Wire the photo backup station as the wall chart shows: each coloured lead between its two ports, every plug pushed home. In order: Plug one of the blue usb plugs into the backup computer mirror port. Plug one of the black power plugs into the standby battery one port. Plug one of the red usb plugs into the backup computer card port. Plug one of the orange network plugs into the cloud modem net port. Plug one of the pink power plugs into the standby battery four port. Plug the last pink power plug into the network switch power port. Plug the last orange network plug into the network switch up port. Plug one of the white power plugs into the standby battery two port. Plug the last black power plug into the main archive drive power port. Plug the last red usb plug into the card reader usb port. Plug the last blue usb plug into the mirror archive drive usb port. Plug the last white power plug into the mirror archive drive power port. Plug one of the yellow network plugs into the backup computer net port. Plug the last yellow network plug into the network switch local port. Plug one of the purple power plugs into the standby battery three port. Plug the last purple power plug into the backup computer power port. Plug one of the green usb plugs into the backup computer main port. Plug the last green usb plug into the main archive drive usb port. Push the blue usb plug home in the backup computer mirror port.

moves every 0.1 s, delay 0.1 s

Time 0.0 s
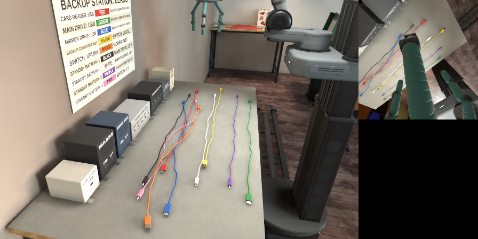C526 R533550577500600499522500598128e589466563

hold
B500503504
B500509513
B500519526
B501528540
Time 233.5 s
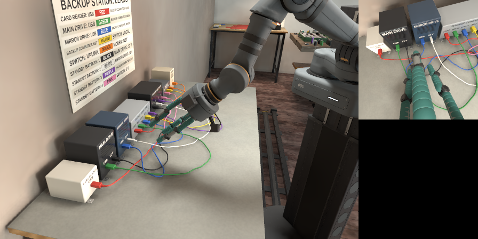C526 R489604432428567516486464592050e569503424

R521492515
R511496508
R503499503501500500500
hold
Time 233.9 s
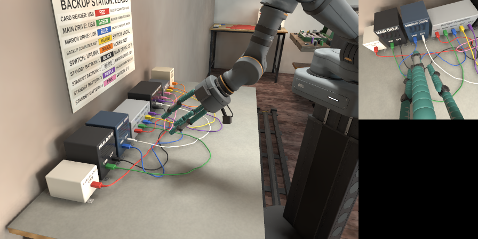C526 R497601437428567516487464592050e576498428

hold
hold
hold
R495504515500500500478
R489509531
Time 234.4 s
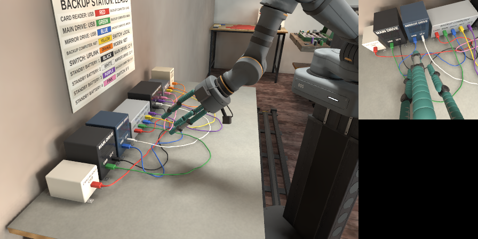C526 R497601438428567517487463592050e575498428

R485511540e487511527
R484511542
R485511542
R485512542
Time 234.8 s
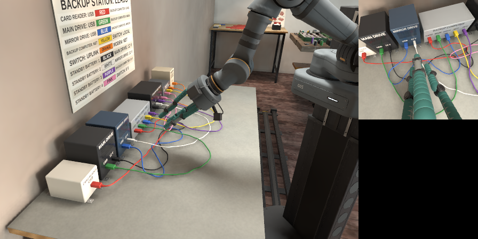C526 R491605453428567517487463592028e570502439

R484512542
R484512542
R485512542
R485512541
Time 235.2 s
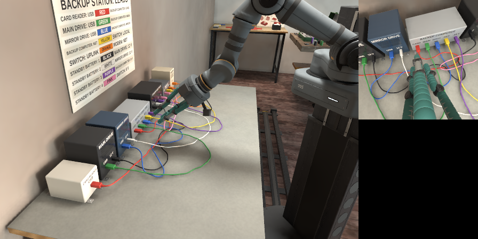C526 R484611471428567517487463592028e563508452

R485511539
R486510537
R489508530
R492506522
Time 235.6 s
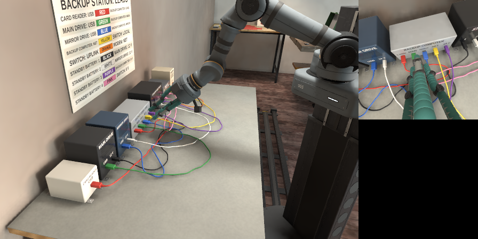C526 R478616489428567517487463592028e556514465

R496503512
R499501505
hold
hold
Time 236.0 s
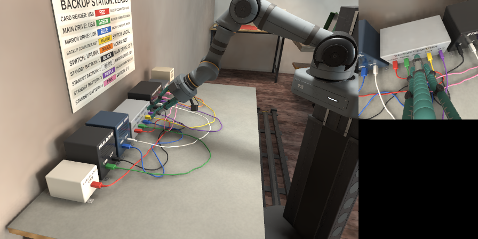C526 R476617495428567516487463592028e554516470

R497508501
R494517501
R492519502500501500500
R491516502
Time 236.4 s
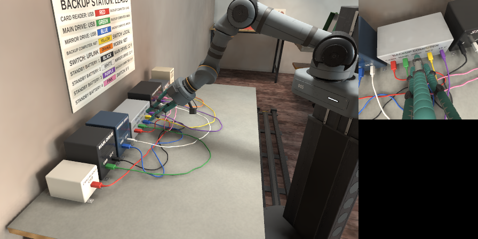C526 R474622496428567517487463592028e552519471

R493511501
R495506501
R497502501
R499501500
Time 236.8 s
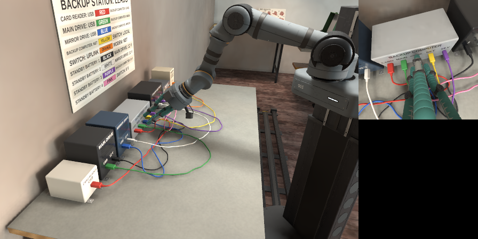C526 R471626496428567517488463592028e549524471

hold
hold
R500500500500500500472
hold
hold
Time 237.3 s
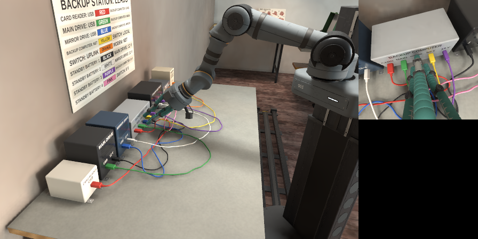C526 R471626496428567517487463592024e549525472

hold
hold
hold
hold
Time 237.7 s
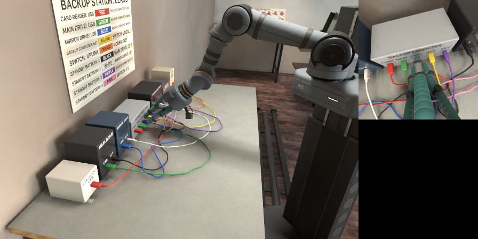C526 R471626496428567517488463592021e549525471

hold
hold
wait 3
R498499500499503497500
R497498500498506494500
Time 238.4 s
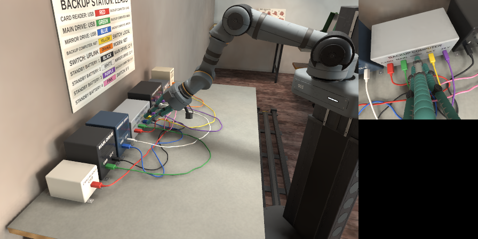C526 R471626496428567517487463592020e549525471

R495498500
R492499502
R490500503
R487499503
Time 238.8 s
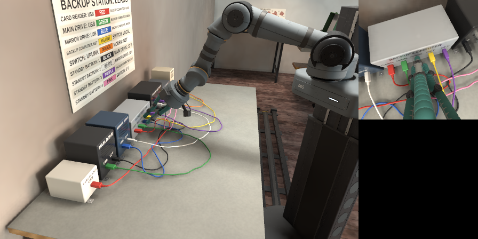C526 R470626496434572519490466593020e548523469

R488500503
hold
R491499502501500502500
hold
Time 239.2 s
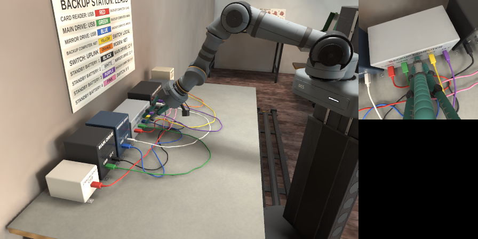C526 R469626496434573519490466594020e547523470

hold
R497499501
R501499500
R502499500
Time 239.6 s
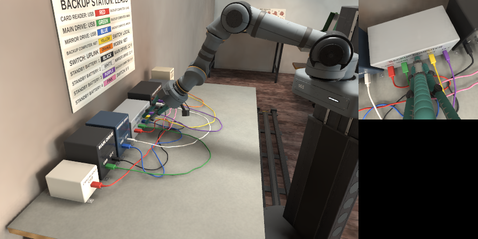C526 R469626496434572519490466593020e547523469

R502499500
hold
hold
R502499500500501500510
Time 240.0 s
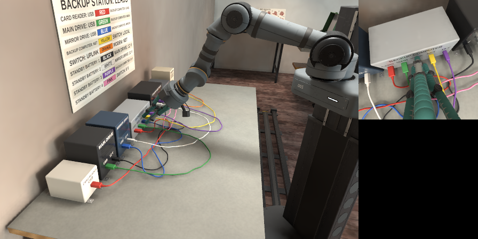C526 R469626496433571520490465593020e548523469

R502499500500501500508
hold
hold
hold
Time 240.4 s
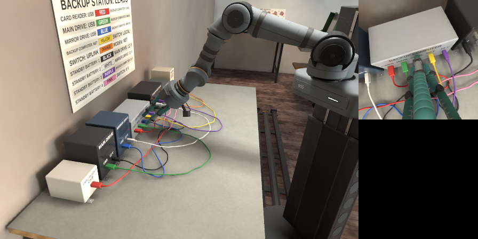C526 R470625496433571520491465593028e548523469

hold
R508492498500500500522
R518482496
R525477496
R528476498
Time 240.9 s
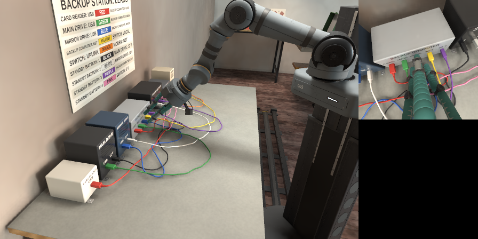C526 R473622495433571520491465593034e551518468

R532478502500501500500
R537480506500502501500
R541481509500503502500e532479502
R542481511501503502500
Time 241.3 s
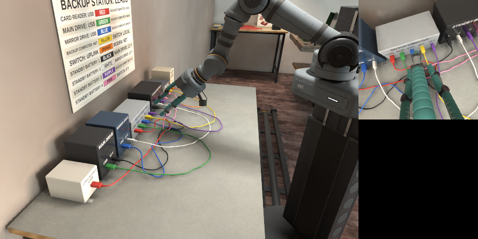C526 R487612496432570521493464593050e561507468

R541481511501503502500
R539483511500503501500
R533487509500503501500
R525490507
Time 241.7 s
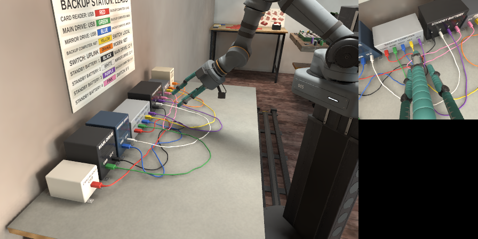C526 R505603500431568525498463593050e575499469

R514494504
R504498502500501500500
R500501501
hold
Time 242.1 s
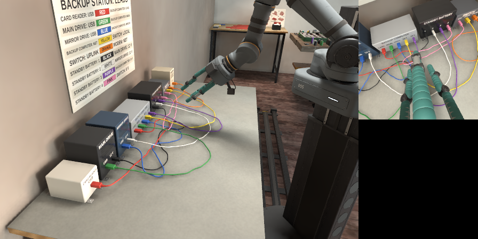C526 R512600502431567526500463593050e579496470

hold
hold
hold
hold
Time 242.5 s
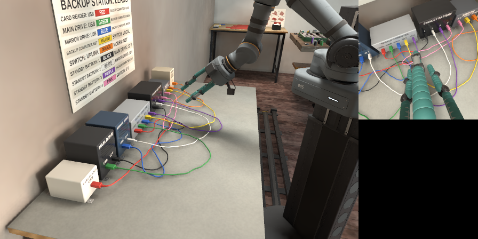C526 R512601502431567527500463593050e579496470

hold
hold
hold
hold
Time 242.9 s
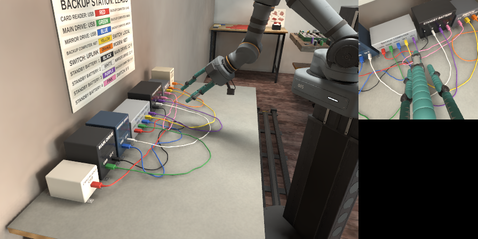C526 R512601502431567527500463593050e579496470

hold
hold
hold
hold
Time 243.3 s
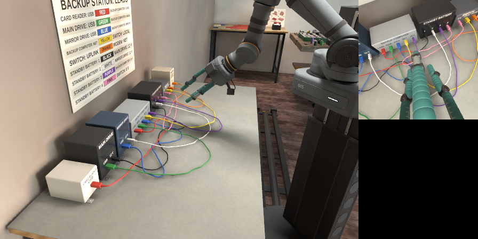C526 R512601502431567527500463593050e579496470

done
